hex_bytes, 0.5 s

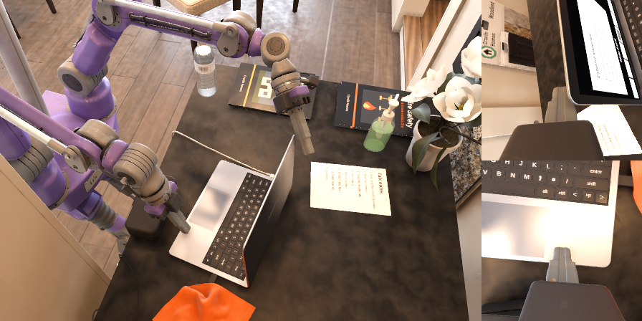R -137 849 400, 32 94 -14, -39 0 -92, 0. L 154 676 512, 31 52 -80, -58 76 28, 0. Camera 875, 0 81 58, 100 0 0

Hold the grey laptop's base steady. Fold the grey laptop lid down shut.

800800800800800800FE7A0FBFF59946C72957AFFF
